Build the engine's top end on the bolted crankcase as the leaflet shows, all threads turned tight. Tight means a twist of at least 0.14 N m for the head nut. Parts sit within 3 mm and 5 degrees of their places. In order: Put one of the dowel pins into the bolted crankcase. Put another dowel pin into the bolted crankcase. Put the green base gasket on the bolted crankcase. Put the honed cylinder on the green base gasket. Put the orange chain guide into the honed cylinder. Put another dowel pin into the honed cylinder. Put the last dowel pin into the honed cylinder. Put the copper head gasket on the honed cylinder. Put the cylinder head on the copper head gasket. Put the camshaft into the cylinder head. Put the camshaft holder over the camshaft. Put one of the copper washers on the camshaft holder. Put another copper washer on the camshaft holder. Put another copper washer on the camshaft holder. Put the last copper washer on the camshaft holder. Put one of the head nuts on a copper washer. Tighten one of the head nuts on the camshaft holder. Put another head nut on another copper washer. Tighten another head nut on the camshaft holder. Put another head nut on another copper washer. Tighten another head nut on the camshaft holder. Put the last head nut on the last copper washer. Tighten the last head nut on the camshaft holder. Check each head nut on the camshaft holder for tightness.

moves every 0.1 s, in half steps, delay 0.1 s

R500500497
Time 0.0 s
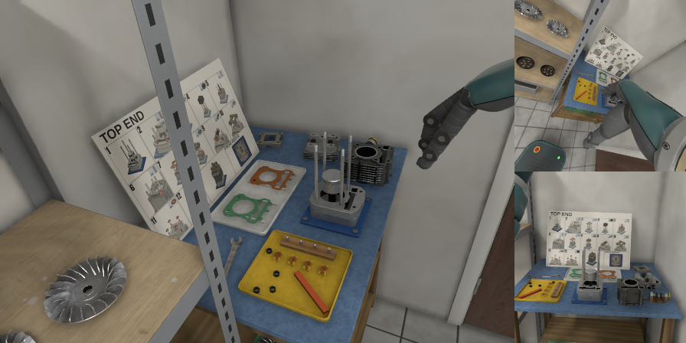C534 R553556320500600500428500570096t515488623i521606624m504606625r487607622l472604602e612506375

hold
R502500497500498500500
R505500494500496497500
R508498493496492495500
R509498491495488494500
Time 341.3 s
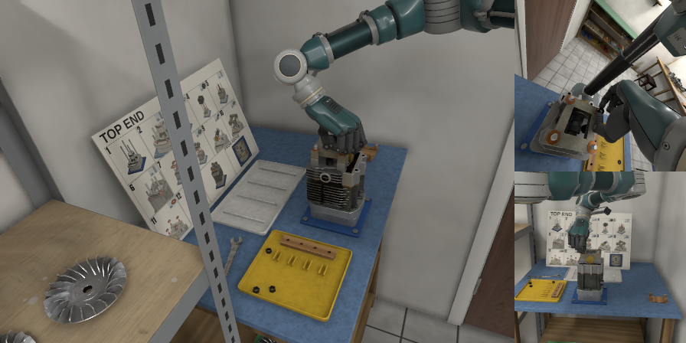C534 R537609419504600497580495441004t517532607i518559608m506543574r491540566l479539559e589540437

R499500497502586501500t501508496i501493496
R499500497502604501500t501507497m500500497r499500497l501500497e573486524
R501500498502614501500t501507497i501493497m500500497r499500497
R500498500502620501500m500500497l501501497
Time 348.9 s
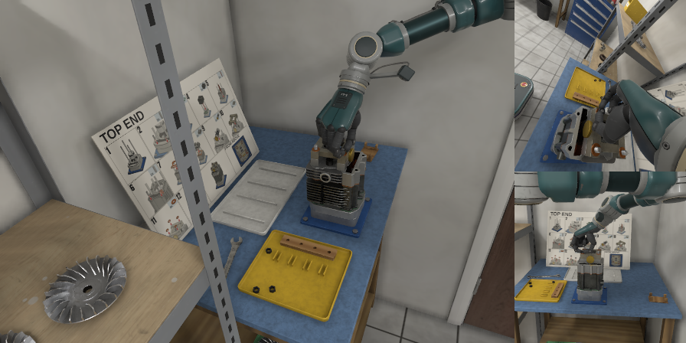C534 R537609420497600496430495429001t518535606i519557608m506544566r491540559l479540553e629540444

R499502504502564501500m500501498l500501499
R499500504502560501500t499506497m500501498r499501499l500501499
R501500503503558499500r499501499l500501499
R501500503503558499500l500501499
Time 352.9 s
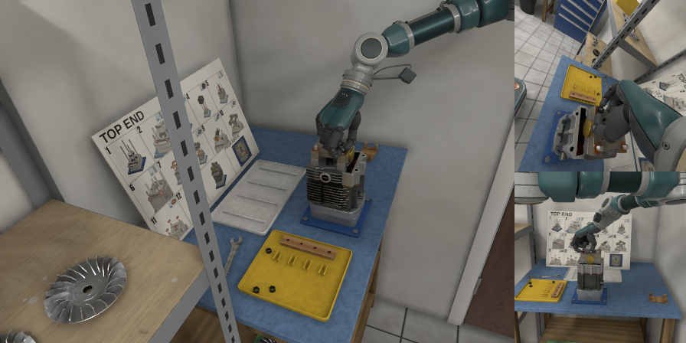C534 R537610421497600496434495425006t518532607i518562608m507543574r490541564l479539558e632540444

R500498493498382499500r500499501e383490499
R500498493498380499500r500499501
R501496496500380500500e382492482
R506500494499380497500
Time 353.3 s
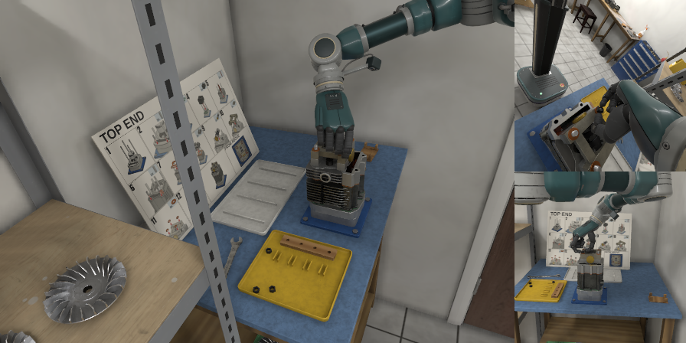C534 R537610420500600494512494401006t518532607i518562608m507543574r490541565l479539559e610540443

R505496496501386498500e406496471
R504498498501396498500
R503498499501420498500e445494478
R504500498503446499500
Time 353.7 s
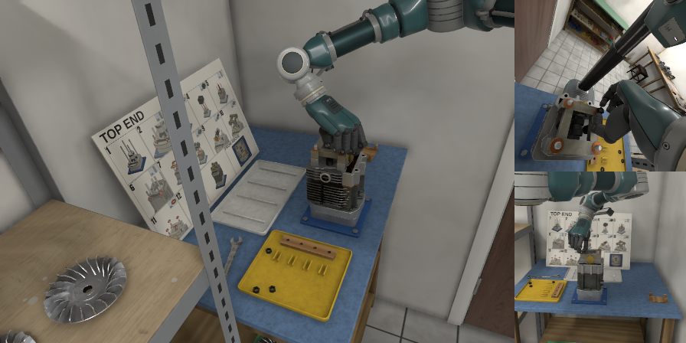C534 R537610419504600495579494439006t518532607i518562608m507543574r490540566l479539559e591539438

R503500499503470499500
hold
hold
hold
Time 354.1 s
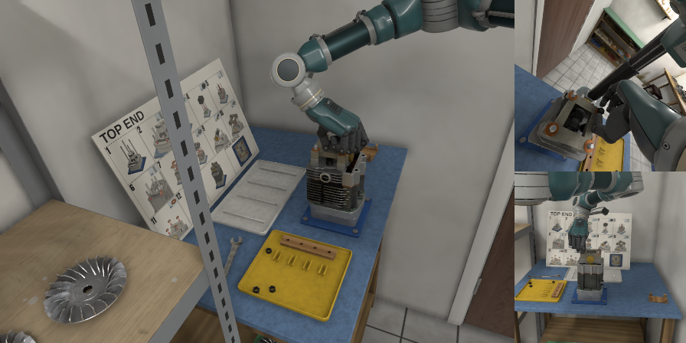C534 R538610420505600497589494455007t518531607i518562608m507543574r490540566l479539559e587539436

R502498497t500501500i500499500
R502498497502504501500t499505500i500495500
R501498498502510501500
R501498498500516500500t500499500i501495500
R501498496500528500500t500500499i500499499
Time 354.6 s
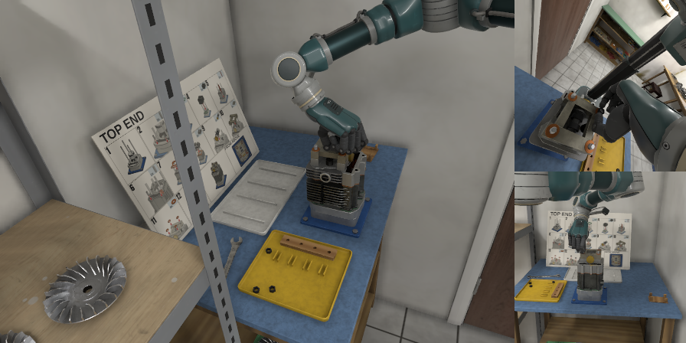C534 R538610420504600498588495452003t517534607i518559608m507543574r490540566l479539559e588539436

R501500496500542500500t501503497i501496497m500500498r500500499l500501499e518502509
R499500497500564500500t501507496i501494496m500500497r500500497l501500497
R500500500502586501500t501505498i501496498m500500497
R500500500502604501500t500503499m500500497r500500497l501501497e579504526
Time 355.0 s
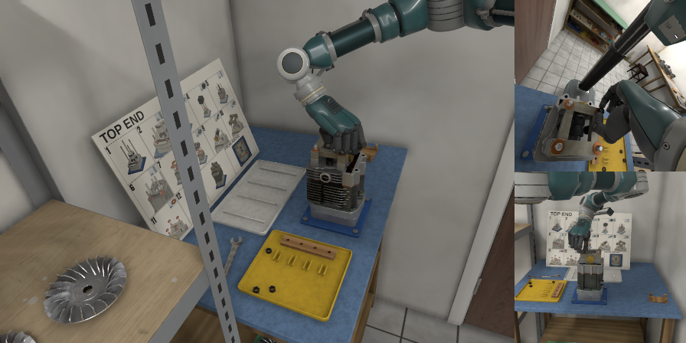C534 R537610419504600496568494427002t518534606i519558607m507543572r490540564l479539558e592539438

R500498500502614501500t500503499m500500497r500500497l501501497
R500498500502618501500t501504498i501495498m500500497e610498523
R502500501502620501500t501505498m500500497r500500497l500500498
R502500501502618501500i501494497m500500497l500500498
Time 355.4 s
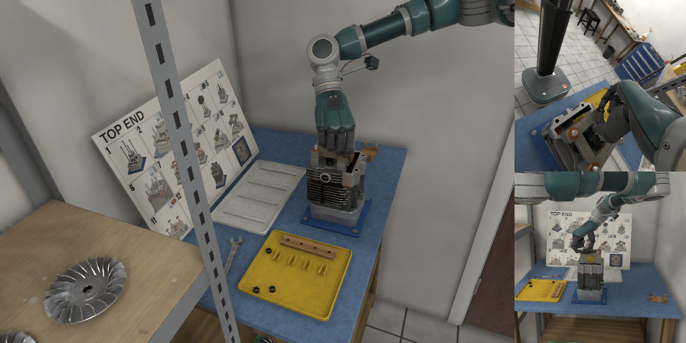C534 R537610420500600495494495400001t517535606i519558607m507544569r490540561l479540555e612540443

R502498501501612503500t501505498m500500497r500501497l500500498
R502498501501594503500m500500497l500501498
R502500501501574503500
R502500501502562501500m500501498r499501499
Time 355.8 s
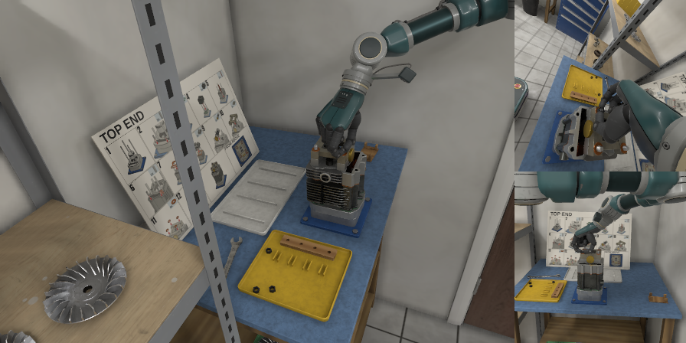C534 R537610420497600496429495429001t517535605i519558607m507544565r490541558l479540552e633539444

R503498499502560501500r499501499l500501499
R503498499502560501500t501505498m500501499
R503498499502558501500r500501499
R503500499503558499500e504496498
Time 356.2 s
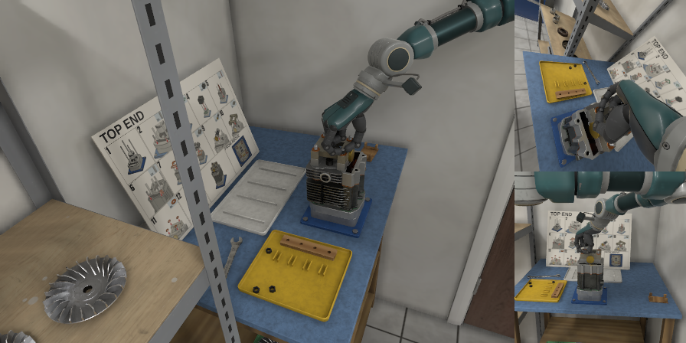C534 R537610421496600498405495469001t518535605i519558607m507544563r490542557l478541551e640539442

R502500497503560499500
R502498497503566499500
R503498499502574501500
R503498499502580501500
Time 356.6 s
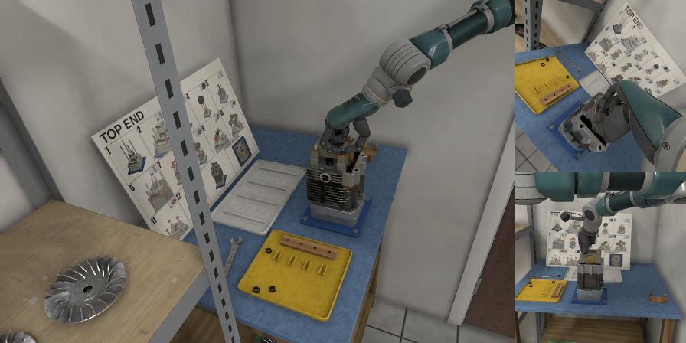C534 R538610421496600501402496519002t518535606i519558607m507545563r490543556l478542551e639539443

R501498498502592501500
R501498498502608501500e387496507
R501498498502612501500t501507497i501493497
R501496498503604499500e381498491
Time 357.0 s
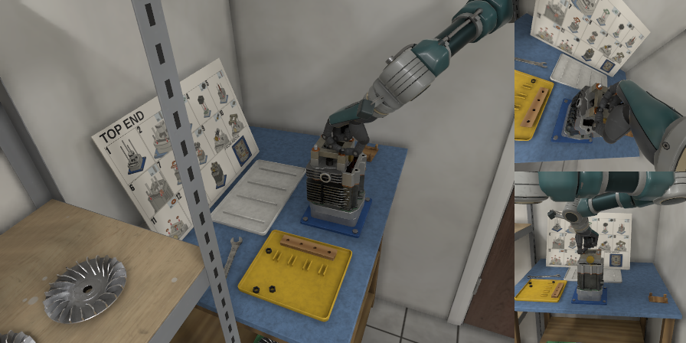C534 R538610421496600503435495576002t518534606i519557607m507545563r490543556l478542551e624540444

R502496497501580498500
R501496498501554498500
R501498498501530498500
hold
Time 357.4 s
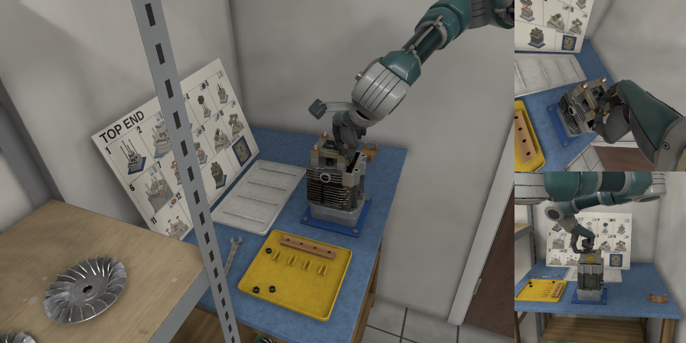C534 R538610421499600505489495599002t518534606i519557608m507545563r490543556l478542551e605541442

hold
R500498500498496499500
R500498500498488499500t500503499i500497499
R500498500498472499500t500499500i500501500
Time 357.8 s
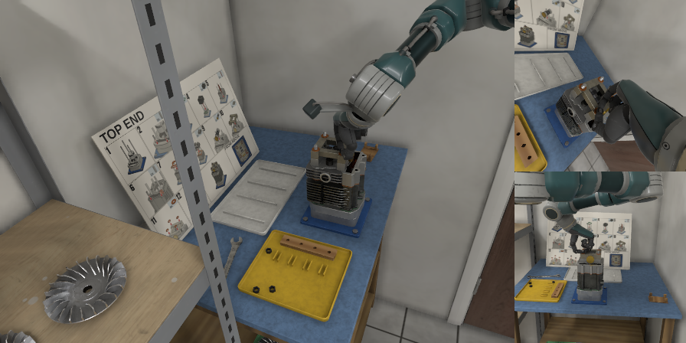C534 R538610421499600505493494600002t518534606i519557608m507545563r490543556l478542551e603541442

R500498500498452499500t500499500e548490511
R500500500498428499500t500498500i500502500
R500500500498410499500t500498500i500502500
R501500498498396499500t500497500i500503500
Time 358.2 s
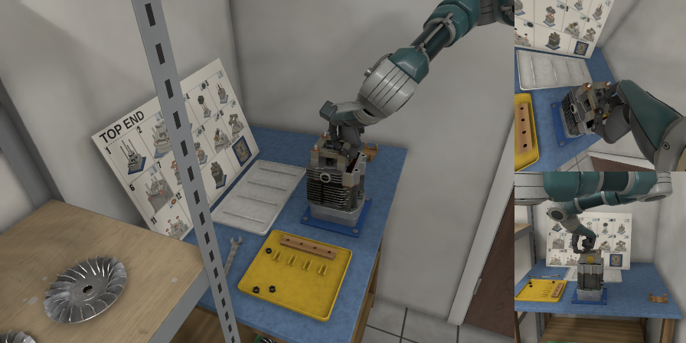C534 R538610421498600505461495592005t519532607i519558608m507545563r490543556l478542551e613540443

R501500498497388501500t499498499
R499498497499400502500
R498498496498418503500t499501500i499502500m500499505r500498503l500499501
R497500493497426501500t500502500m500499506r500498506l501498505
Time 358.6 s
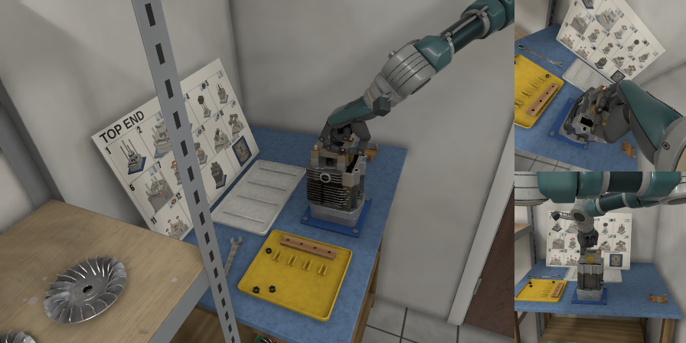C534 R538610422497600503413496548009t518529606i519561608m507545563r490543556l478542551e635540443

R498498496499430502500t500502500m500500506r500498506l500499504
R499496497498436503500m500500506r500500503l500499503
R501496498498442503500m500500505r500500502l501498503
R499498497497444501500r500500502l501498503
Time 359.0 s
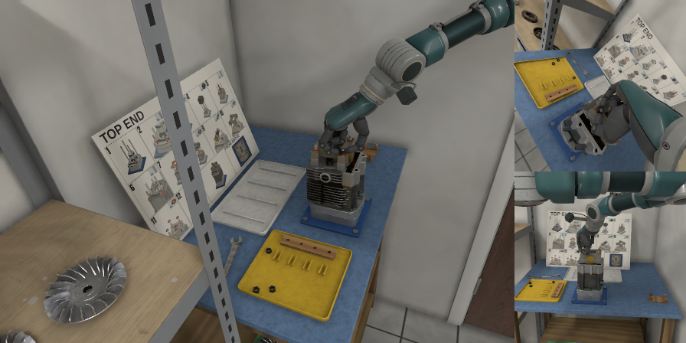C534 R537610421496600500400496492008t518531606i518563608m507544570r490540562l478540555e640539442

R498500496499442502500m500500502
R498498496499436502500r500500502
R501498496500432500500r500500502l500501501
R500498493497430501500r500500502
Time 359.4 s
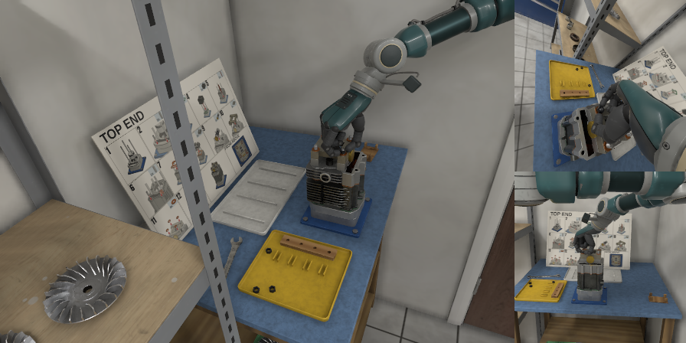C534 R537610421496600498413495451007t518531606i518563608m507544574r490540564l479538558e637539443

R500498493497416501500l500501501
R501498496500396500500l500500501
R499498494500382500500e383492499
R500498493498378499500
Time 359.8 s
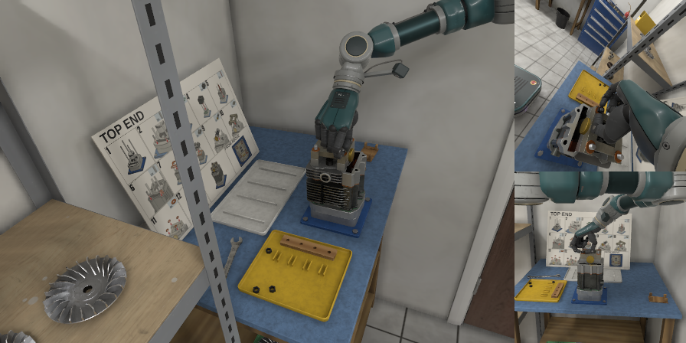C534 R537610421498600496458495409007t518531606i518563608m507544574r490540566l479539559e623542444

R502496494498380499500e380492482
R506500494501380498500
R504496498501386498500e406496471
R504498498501398498500
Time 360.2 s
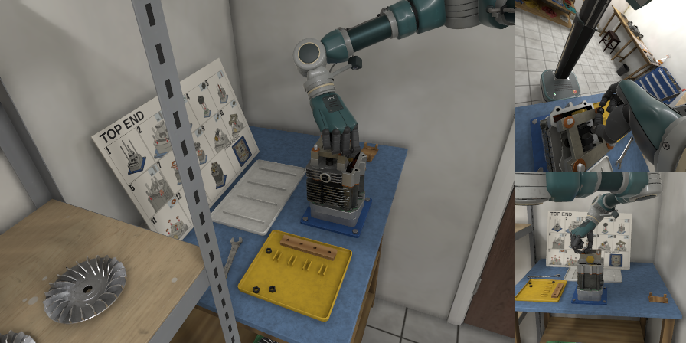C534 R537610420501600494534494406007t518531606i518563608m507544574r490540566l479539559e599540440

R503498499501420498500
R504498498503446499500e467492485
R503498499503470499500
hold
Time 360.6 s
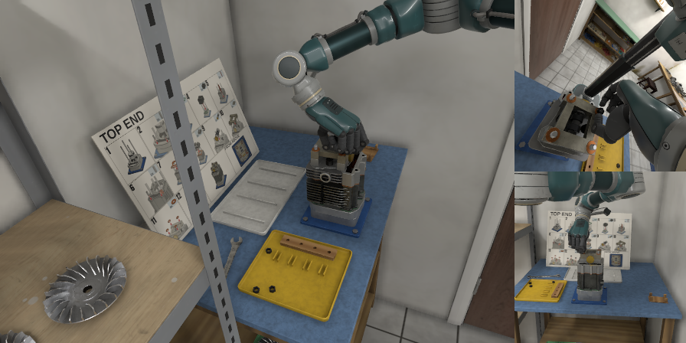C534 R538610419504600496585494448007t518531606i518563608m507544574r490540566l479539559e588539436

R501500498
hold
Rt500501500i500499500
Rt500505500i500495500
R499500497500502500500
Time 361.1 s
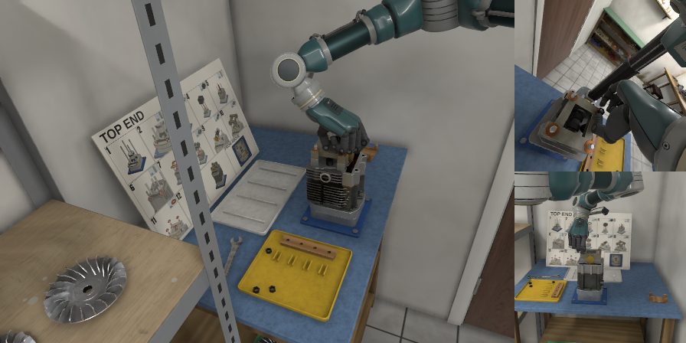C534 R538610420505600497589494455007t518531606i518563608m507544574r490540566l479539559e587538436

R501500498500508500500t500499500i501495500
R502498497500512500500t500498499i500499499
R502498497502524501500t500502498i500497498m500500499r500500499l500500499
R499500497502538501500t501506497i501494496m500500497r500500497l501500498
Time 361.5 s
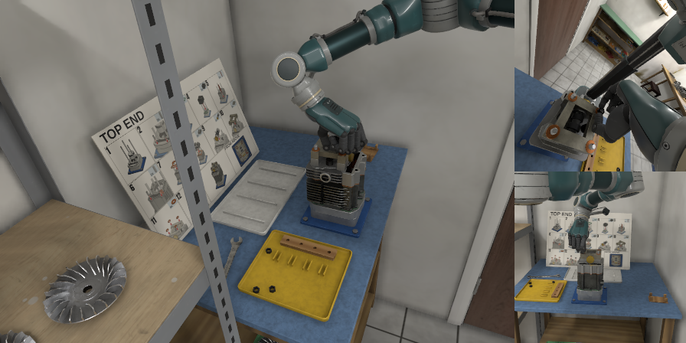C534 R538610420505600497587494452004t518533607i519559609m507544574r490540566l479539559e588539436

R499500497500558500500l501501497
R499500497500580500500t500503499i501496498m500500497r500500497e549504520
R500500500502598501500t500503499i501495498m500500497r500500497l501500497
R500500500502612501500t500504498i501494497m500500497r500500497l500500498e592500528
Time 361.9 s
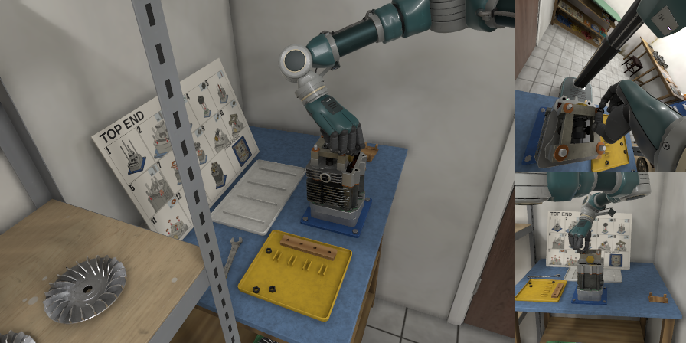C534 R537610419503600496559494420002t518534605i519558607m507544571r490540563l479540557e595540439

R500500500502620501500t500505498m500500497r500500497l500500498
R500500500502620501500t500505498i501493497m500500497r500500497l500500498e616498517
R500500500502618501500m500500497l500501498
R502500501502614501500m500500497r500501497l500501498
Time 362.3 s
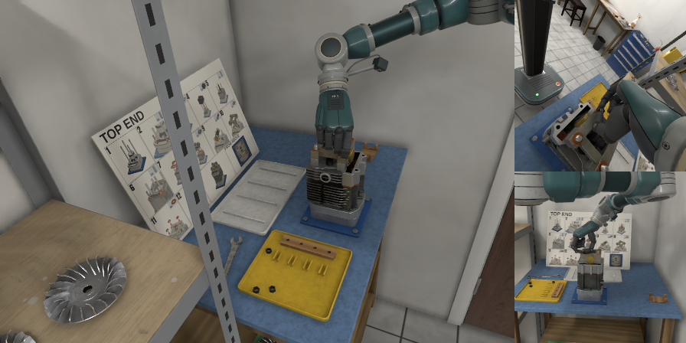C534 R537610420500600495479495402001t518534605i519558607m507544567r490540560l479540554e616540444

R502500501501600503500i501493496m500500497
R502500501501580503500m500501498l500501499
R502500501502566501500
R502500501502560501500m500501499r499501499l500501499
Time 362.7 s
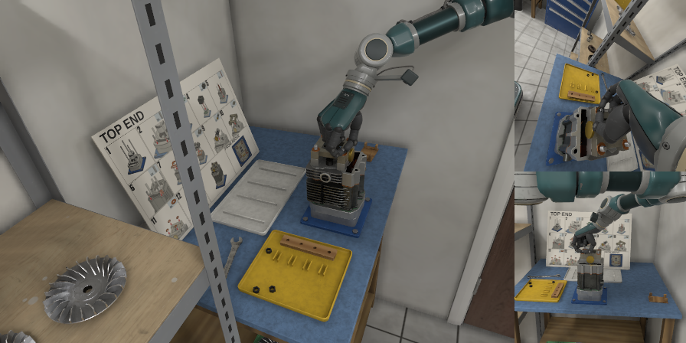C534 R537610420497600497419495441001t518535605i519558607m507544563r490541557l479541552e634539443

R502500501502560501500e526492493
R503498499502560501500
R503498499502558501500i501494497r500502499
R503498499503558499500
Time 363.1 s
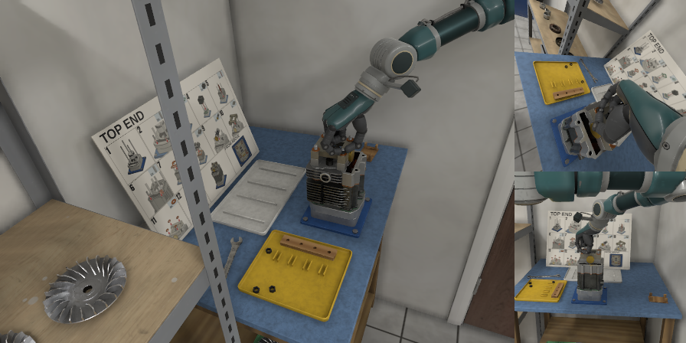C534 R537610421496600498402495482002t518535605i519558607m507545563r490542556l478542551e640538442

R503498499503562499500
R503498499503572499500
R503498499502580501500
R501498498502588501500e433500511
